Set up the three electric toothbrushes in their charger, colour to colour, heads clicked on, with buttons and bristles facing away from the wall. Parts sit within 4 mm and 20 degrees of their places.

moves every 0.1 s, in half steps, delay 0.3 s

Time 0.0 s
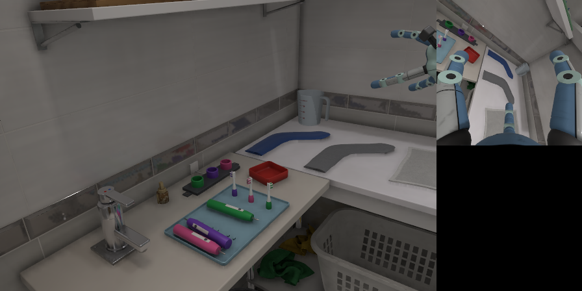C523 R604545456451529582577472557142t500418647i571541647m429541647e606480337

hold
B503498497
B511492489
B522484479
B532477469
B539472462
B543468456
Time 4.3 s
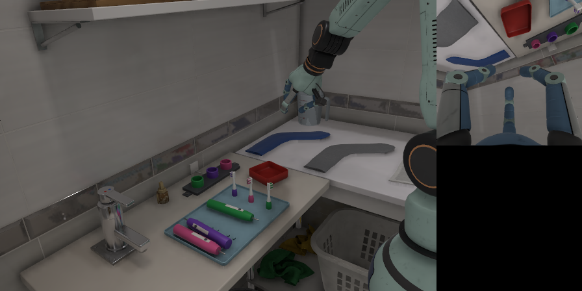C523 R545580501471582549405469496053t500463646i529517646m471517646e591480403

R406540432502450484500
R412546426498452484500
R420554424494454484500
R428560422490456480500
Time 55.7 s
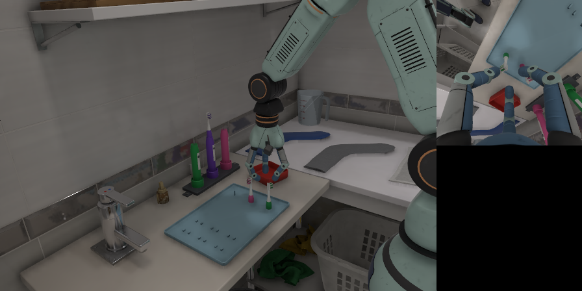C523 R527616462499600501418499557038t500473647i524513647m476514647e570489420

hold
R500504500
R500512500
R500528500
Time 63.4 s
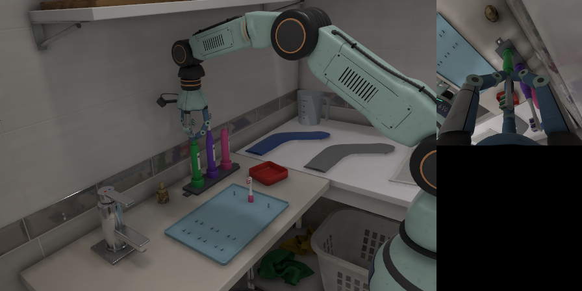C523 R475597498496600501531500595006t500487645i509505644m491505644e542520441

R498504500i474481477m526482478
R500500500m526482477
R500494500500498500500t500527482
R500492500500496500500
R500490500t500522486i479484483m520485483
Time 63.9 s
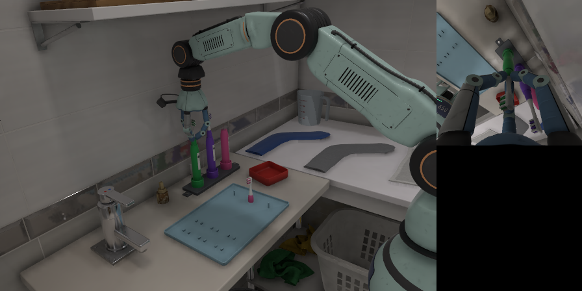C523 R475597498496600501531500595005t500488645i509505644m492505644e542520441

Rt500519489i483486487m516486488
hold
hold
R500502500
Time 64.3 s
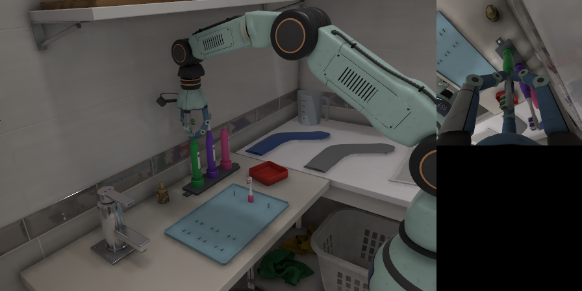C523 R475596498496600501530500596006t500488645i510505644m492505644e543519441

R500506500i484487488m517488488
R500508500
R500506500t500514492i488490491m512490491
Rt500505498i496496498m504496498
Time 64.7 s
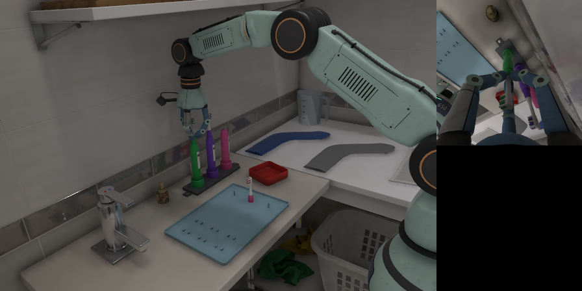C523 R475596498496600501530500596006t500487645i510505644m491504644e542520441

Rt500499500i501500500m499500500
Rt500497500i502501500m497502500
Rt500496500i504502500m496502500
Rt500488500i512507501m487508501
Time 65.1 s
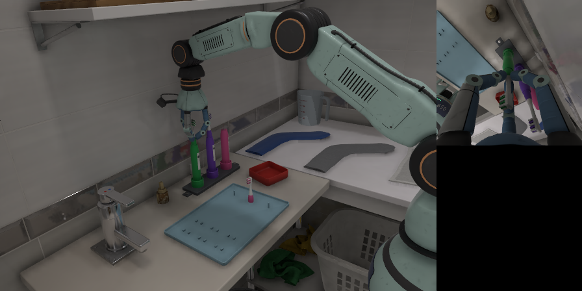C523 R475597498496600501530500596008t500486646i511505645m490505645e542520441

Rt500488501i512508502m488507502
Rt500493501i508506502m491506502
hold
Ri501501500
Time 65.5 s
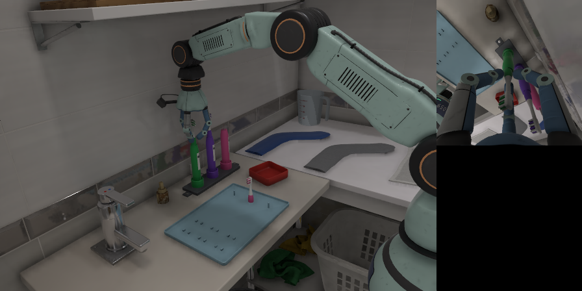C523 R475597498496600501530500596030t500475646i520511646m481511645e542520441

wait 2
R498500492
R494500480
R490500466502498502500
R488500456504498504500
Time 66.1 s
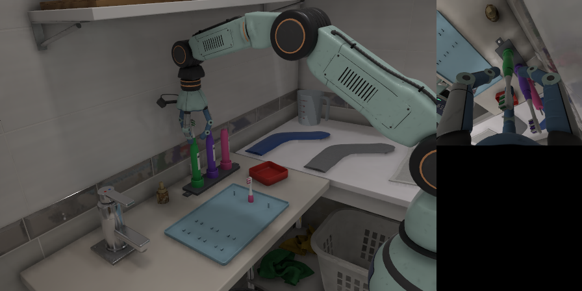C523 R475597497496600501530500596037t500473647i523513647m477513647e542519441

R486498456508496512500
R488496460514492520500
R494492472522486530500
R502488484530482536500
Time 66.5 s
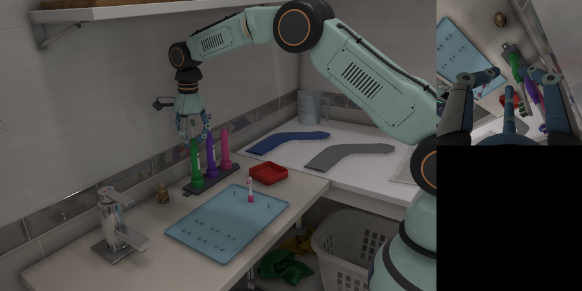C523 R472597489492600504528498596037t500473647i523513647m477513647e544513435

R514486490538478536500
R528486490542474534500
R548490488542468524500
R566496486542464510500
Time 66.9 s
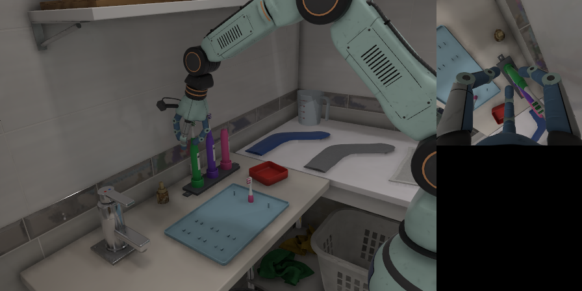C523 R472595485467591523517482597037t500473647i523513647m477513647e556498425

R580512482536460492500
R590526478528456474500
R590540478512456460500
R588554480498458450500
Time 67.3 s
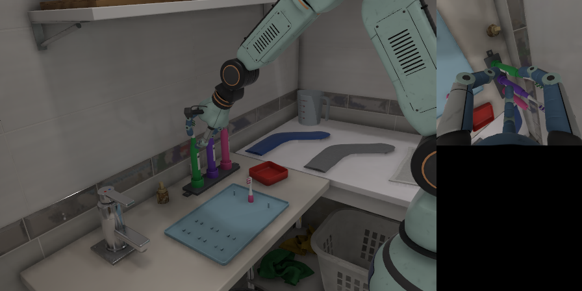C523 R485594481451579537493454588037t500473647i523513647m477513647e569489417

R580562480484462444500
R568562480476466444500
R556556482472470450500
R546548486472476458500
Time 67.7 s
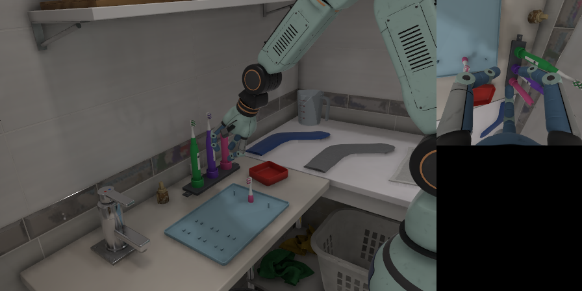C523 R504605476470592525452463579037t500473647i523513647m477513647e571488418

R530536490478482470500
R518522496486490482500
R510510498
R502504500498498498500
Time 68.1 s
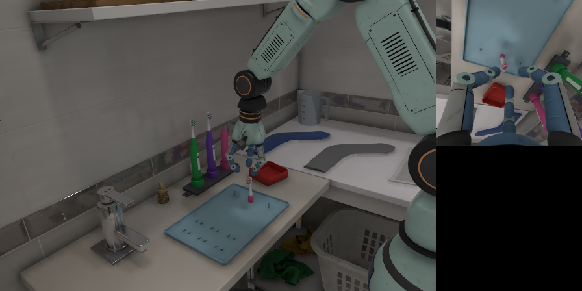C523 R515615472496600503430495572037t500473647i523513647m477513647e564494425

hold
R500500500
R500500500
R500506500
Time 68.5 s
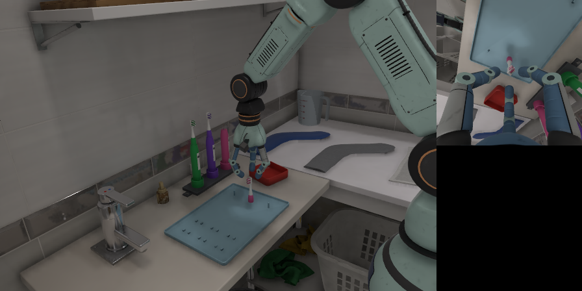C523 R516617472499600500429500570037t500473647i523513647m477513647e563495427

R498512500
R498526502
R498540502
R498550502
R498554502
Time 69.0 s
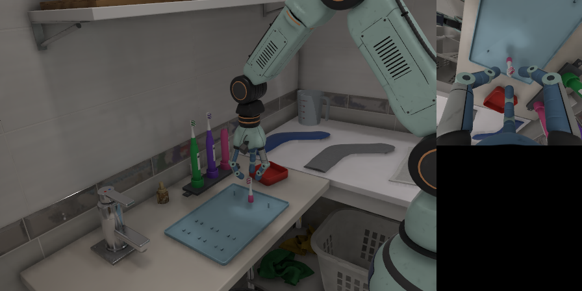C523 R516620472500600500429500570037t500473647i523513647m477513647e561496428

R500548500
R500538500
R500526500
R500512500
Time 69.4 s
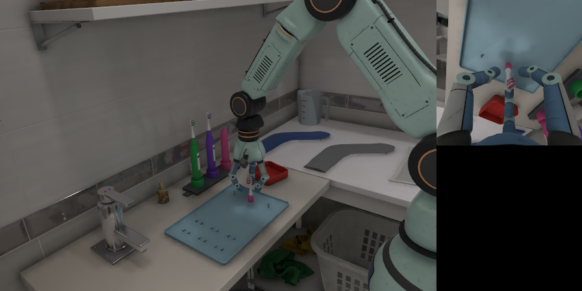C523 R516631472500600500429500570037t500473647i523513647m477513647e557502433

hold
hold
R500500500t500507500i495497500m505497500
Rt500513500i490494500m510494500
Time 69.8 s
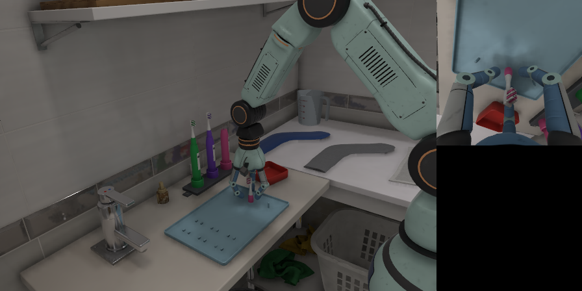C523 R516634472500600500429500570037t500473647i523513647m477513647e555504434

Rt500513500i490494500m510494500
Rt500506500i491494500m509495500
Rt500504500i495497500m505497500
Rt500504498i498499498m502499498
Rt500508496i493496495m507496495
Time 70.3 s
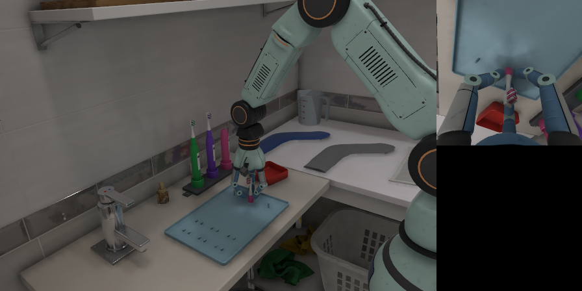C523 R516634472499600500429500570016t500485647i515508647m486508647e555504434

R500496500t500510495i491495494m509495494
R500490500t500510495i489493493m510494494
R500484500t500511494i487491492m512493493
R500476500
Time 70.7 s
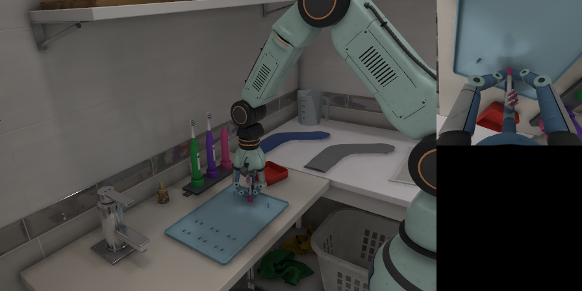C523 R516634472499600500429500570008t500488646i511507645m490506645e555503434

R500468500
R500466500
R500472500i487491492
R500480500
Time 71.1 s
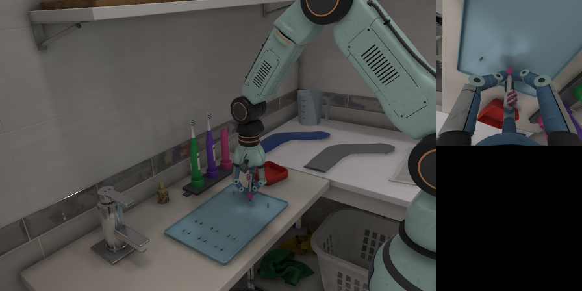C523 R516630472499600500429500570007t500489646i511507645m491506645e557501432

R500490500
hold
hold
hold
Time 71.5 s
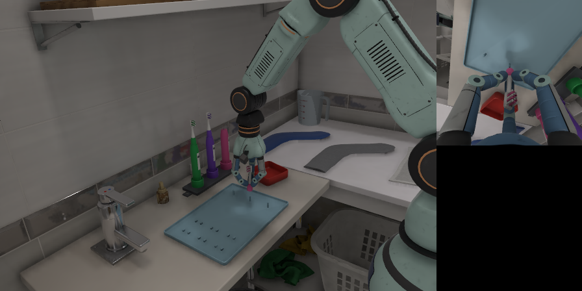C523 R516625472499600500429500570007t500489646i511507645m491506645e559499430

R496492512504494502500
R490482526510486508500
R482468546518476514500
R476454562526466516500t500511494m512494493
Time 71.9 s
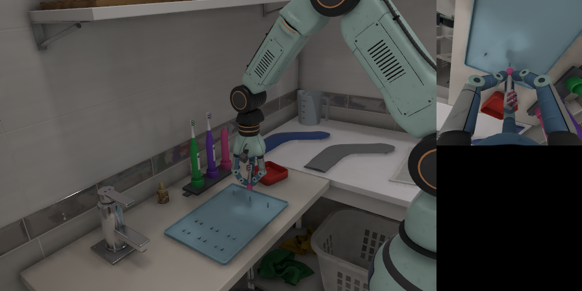C523 R515624473499600501427498569007t500489646i511507645m491505645e560498430

R472438578534456518500
R468428590540450518500
R470424592544450512500t500512494i486490491m513493492
R470422592548448508500t500514492i484489489m515492490
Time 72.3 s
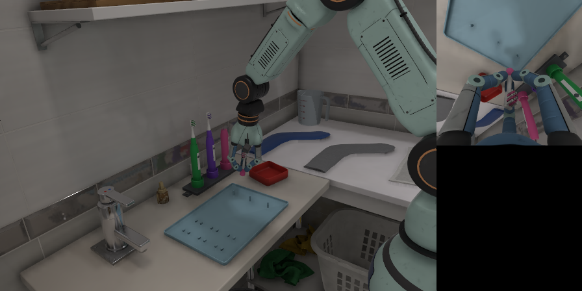C523 R510614487485597518414478546007t500489646i511507645m491506645e564495428

R470424592548448502500t500515491i482488487m517491488
R472426594548448494500t500516491i481488487m518490488
R474436594548448486500
R474446594546446478500t500517490i480487485m518490487
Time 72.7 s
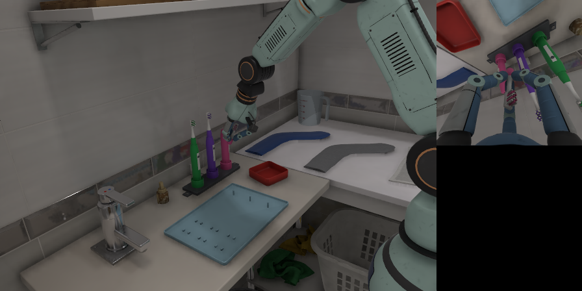C523 R503596508468586540406465500006t500489646i511506645m492506644e568493427

R476468584538444470500
R478486572530442462500i480487486
R482502556518442456500m517490488
R486514540506440454500
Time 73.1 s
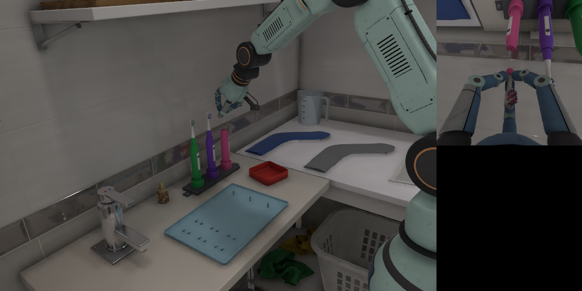C523 R498585528462577551412488453006t500489646i511506645m492506644e567496433

R492522520494440454500
R498522502486440452500
R504516484480440454500
R508510472476440456500t501515492i481489488m515491490
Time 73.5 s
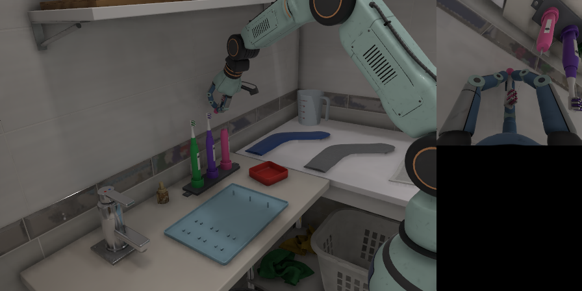C523 R495587537469587539443516420006t500489646i511506645m492506644e561506444

R510502468476448462500t501517490i479488486m517489488
R512496468478456468500t501517490
R512494474482468478500t501517490
R508496480488480486500t501517490m517490488
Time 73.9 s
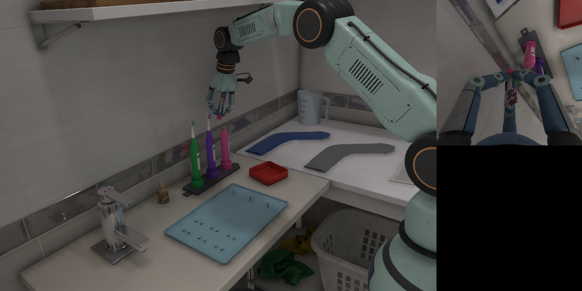C523 R497590531488598514488512401006t500489646i511506645m492506644e555519452

R504498490494490492500t501514492i483489488m514492490
Rt501511494i486491491m510494493
Rt501511494
Rt501511494m511493493
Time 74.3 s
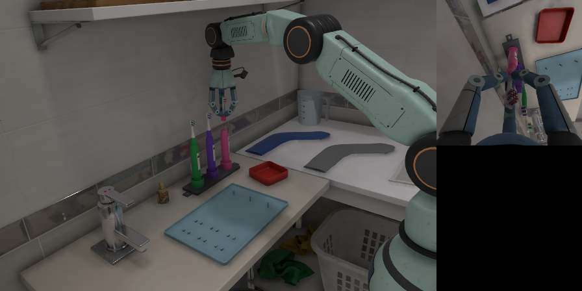C523 R499589527498600503506503400006t500489646i511506645m492506644e552525455

R500500498t501512494
R500502498500504500500
R498504496500508498500
R498508496500512498500
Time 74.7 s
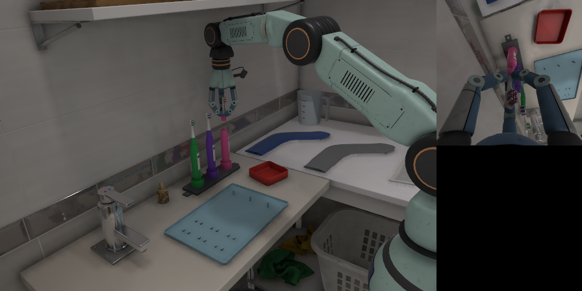C523 R499589527498600503506503400006t500489646i511506645m492506644e552525455

R498510496502512498500
R498516498502508498500
R500520498t501512493
R500522500500502500500t501512494
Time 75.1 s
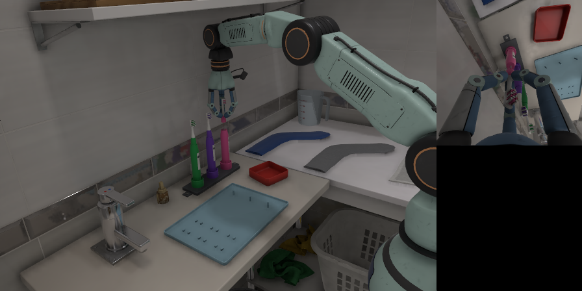C523 R499590526500600504499504400006t500489646i511506645m492506644e551525454

R500522500t501512494m511493494
R500522500t501512494
R500520500t501513493i484490490m513492492
R500518500t501515491i482489488m515491490
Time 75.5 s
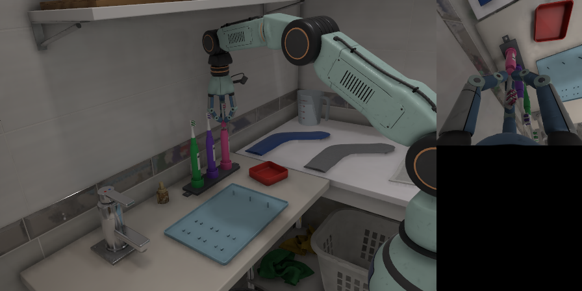C523 R499595526500600504497504400006t500489646i511506645m492506644e551525454

R500516500t501516491i480488487m516490489
Rt501516491
Rt502516491m516490489
Rt502516490i480488486
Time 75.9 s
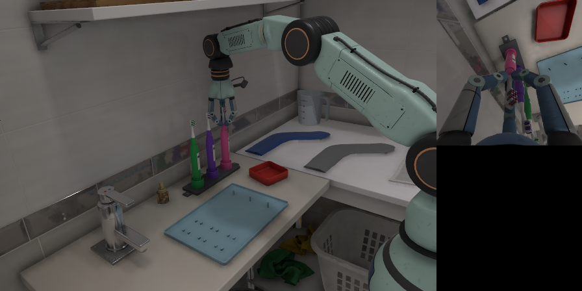C523 R498597526500600504497504400006t500489646i511506645m492506644e551525454

Rt502516490
Rt502517490
R500508500t502517490i479487485m517490488
R500504500500502500500t502518489i477487484m519489487
R500500502500510500500t502519489
R498496502500520500500t502519489
R500494500500534500500t502518489
R500492500500544500500t502513493i483490489m512492492
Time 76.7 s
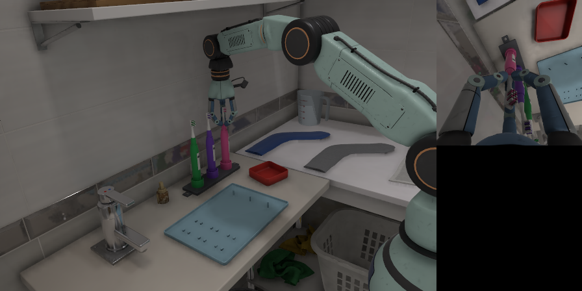C523 R499597526500600504493504400005t500489645i511506645m492506644e551525454

R500494500500548500500t502512493i485490490m511493493
R500496500500548500500t502512493i484490490
R500498500500538500500t502513493
R500498500498524500500t502512493i484491490m510493493
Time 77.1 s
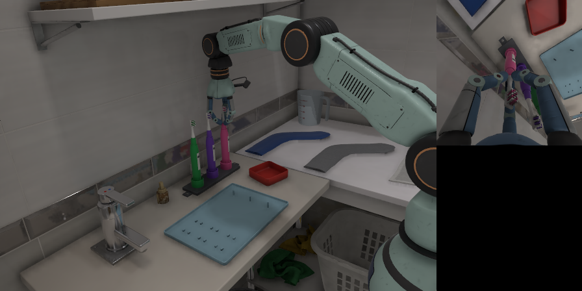C523 R498596526501600504464504407006t500489645i511507645m492506644e550526454

Rt502512494m510493494
R500498500500502500500t502512494
Rt502512494
Rt502512493
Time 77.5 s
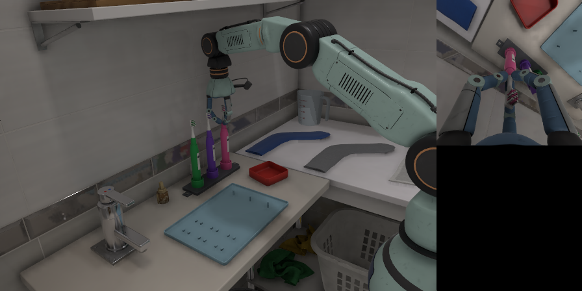C523 R498595526502600503446503416006t500489646i511507645m492506644e550527455

R500500500t502512494i485491491m510494494
R500504500t502511494
R500506500t502511494m509494495
R500506500t502511494
R500506500t501508496i489493494m507496496
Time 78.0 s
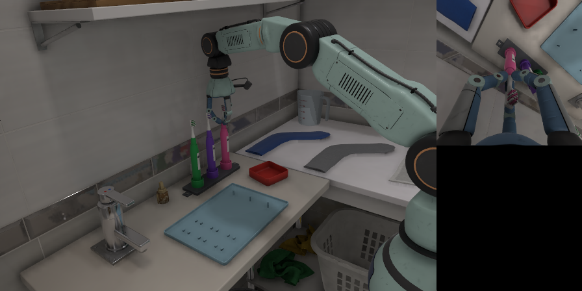C523 R498596526502600503446504416006t500489646i511507645m491506644e550527455

Rt500503499i496498498m503499499
Rt500499500i501501500m499501500
Rt500497500i503502500m497502500
R500504500t500495500i504502500m496502500
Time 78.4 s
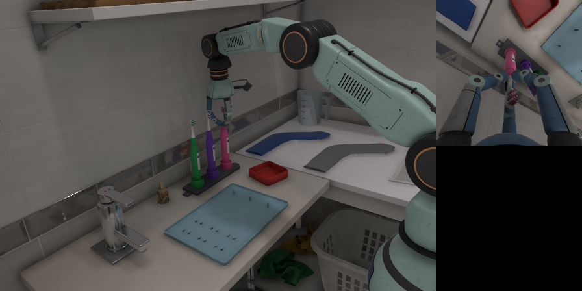C523 R498597526502600503446504416007t500489646i511507646m491506645e550527455

Rt500485500i512507500m487507501
Ri510505500
Rt500491500i507503501m491504501
hold
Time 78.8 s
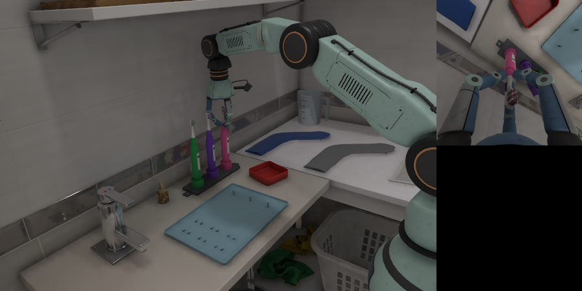C523 R498597526502600503446504416019t500482646i516510646m486509645e550527455

Ri501500501m498500501
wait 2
R504494494
R508488484
R516482472
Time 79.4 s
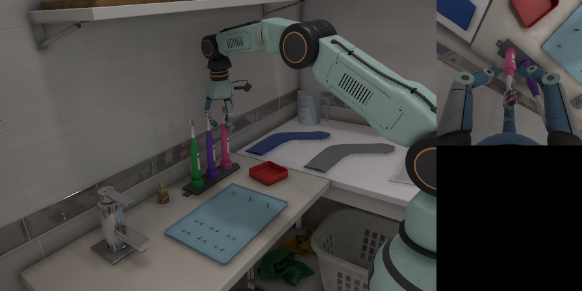C523 R498597526502600503446504416038t500473646i523513647m477513647e550527455

R522480466502500502500
R532478462506500508500
R538480462512498516500t500494500i505503500m495503500
R538478470522496526500t500482500i516509500m484509500
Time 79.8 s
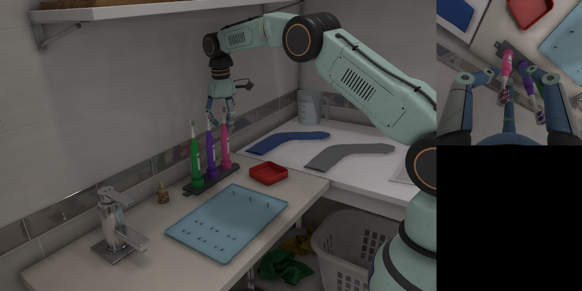C523 R501594521502600503446504416038t500473646i523513647m477513647e553518450

R534476480532496532500t500480500i518510500m482510500
R532468478538498534500
R534462472540500534500
R544470458534504530500
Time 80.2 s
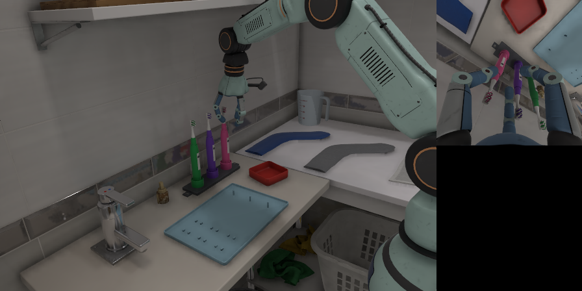C523 R508590515487598517447507415058t500462647i532518647m468518647e566498435

R554484446528506522500i501501500m499501500
R558500440518504512500
R552510440510502504500
R538512454506500500500
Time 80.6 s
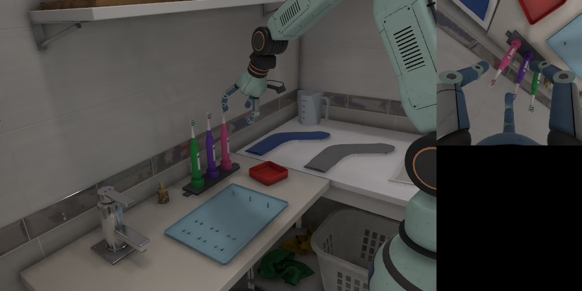C523 R516582508465584543443517420079t500452646i541523647m458523647e581485416

R522510472502498498500
R512508488
R504504496
hold
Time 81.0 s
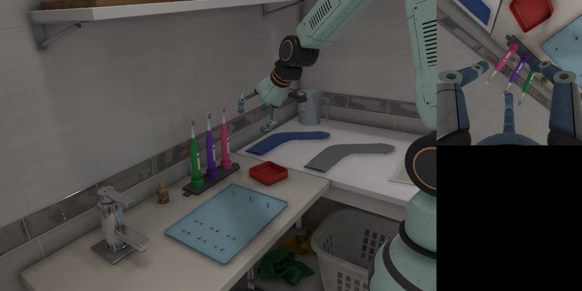C523 R526583497463578550442522422080t500452646i542524647m458524647e587481407

hold
hold
hold
hold
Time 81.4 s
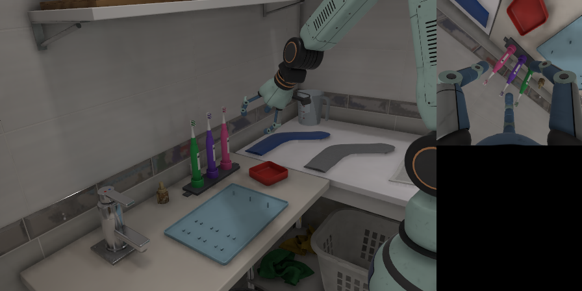C523 R527584496463579549442522421080t500452646i542524647m458524647e587481407

hold
hold
hold
hold
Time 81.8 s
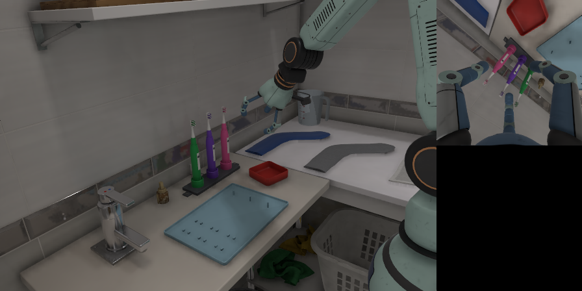C523 R527584496463579549442522421080t500452646i542524647m458524647e587481407

hold
hold
hold
hold
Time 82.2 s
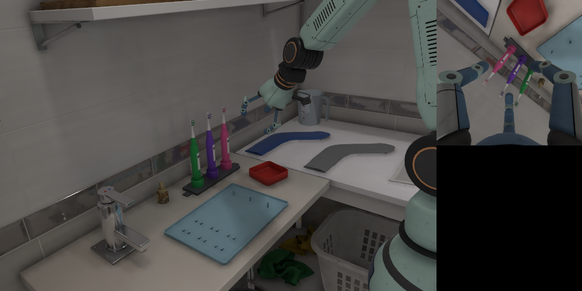C523 R527584496463579549442522421080t500452646i542524647m458524647e587481407

done
